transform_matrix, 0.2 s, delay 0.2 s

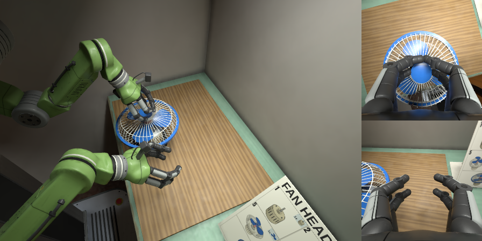R 437 -110 985, 82 9 -57, 11 -99 0, 50, tips 18 -33 147, 18 33 146, -18 33 147, -18 -33 147. L 435 108 999, 43 -12 -90, -28 -96 0, 0, tips 18 8 140, 18 -3 137, -18 -28 145, -18 28 145. Base. Camera 375 -378 1505, 22 60 -76, 93 -36 -1
right matrix: 0.569 0.107 0.816 0.437 0.057 -0.994 0.090 -0.110 0.820 -0.005 -0.572 0.985; gripper: 0.050; thumb: 0.018 -0.033 0.147; index: 0.018 0.033 0.146; middle: -0.018 0.033 0.147; ring: -0.018 -0.033 0.147
left matrix: 0.860 -0.278 0.427 0.435 -0.249 -0.961 -0.123 0.108 0.445 -0.001 -0.896 0.999; gripper: 0.000; thumb: 0.018 0.008 0.140; index: 0.018 -0.003 0.137; middle: -0.018 -0.028 0.145; ring: -0.018 0.028 0.145
base: 0.000 0.000 0.000

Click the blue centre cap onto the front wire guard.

right matrix: 0.570 0.107 0.815 0.437 0.058 -0.994 0.090 -0.109 0.820 -0.004 -0.573 0.985
left matrix: 0.864 -0.277 0.421 0.435 -0.249 -0.961 -0.121 0.109 0.438 0.000 -0.899 1.002; gripper: 0.015; thumb: 0.018 0.020 0.144; index: 0.018 -0.018 0.144; middle: -0.018 -0.016 0.143; ring: -0.018 0.016 0.143
